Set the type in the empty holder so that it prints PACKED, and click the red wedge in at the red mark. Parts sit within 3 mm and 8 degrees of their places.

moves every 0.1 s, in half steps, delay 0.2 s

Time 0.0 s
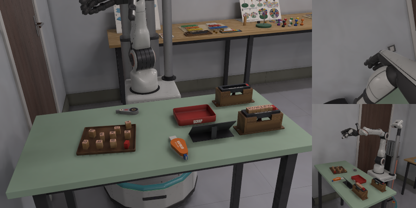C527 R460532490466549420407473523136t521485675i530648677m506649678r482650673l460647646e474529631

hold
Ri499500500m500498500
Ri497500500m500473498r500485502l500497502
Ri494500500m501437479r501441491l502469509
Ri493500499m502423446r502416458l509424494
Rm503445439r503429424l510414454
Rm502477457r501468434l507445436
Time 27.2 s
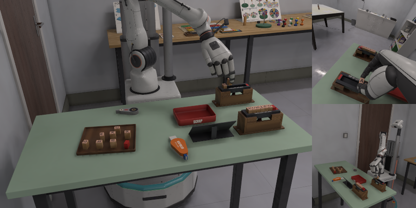C527 R575621550532595505517500401006t522546676i523584678m510564589r486561580l469559572e463530634

R496508498
R498508500
R498510500
R498510500
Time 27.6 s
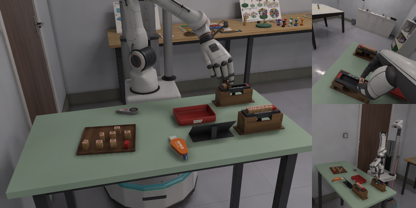C527 R575623549532595505517500401006t522546676i523584678m510564589r486561580l469559572e464530633

R496510500
R496510500
R496508500
R494504500
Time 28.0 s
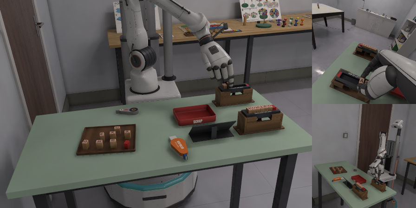C527 R575626549532595505517500401006t522546676i523584678m510564589r486561580l469559572e465529633

hold
hold
hold
R496502500500500496500t501513496i501488496
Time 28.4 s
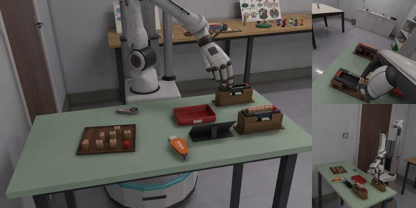C527 R574627549532595505517500401006t523546676i523584678m510564589r486561580l469559572e465529633

R494502498500500492500t501506499i501495499
Rt500499500i501500500
Rt500499500i500501500
Rt499498500i499502500
R496498500t499498500i499502500
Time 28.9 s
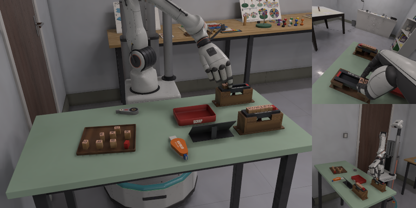C527 R574627549535593505517499401007t524546676i523585678m510564589r486561580l469559572e464530634

R496490502500502500500t500496500i500504500
R498476502500504500500t499490500i499512500m500498507r500497504l501497504
R496454498500506502500t499491500i499511500m500499506r500497509l501496505
R486440492500512506500m499499511r500499507l501498508
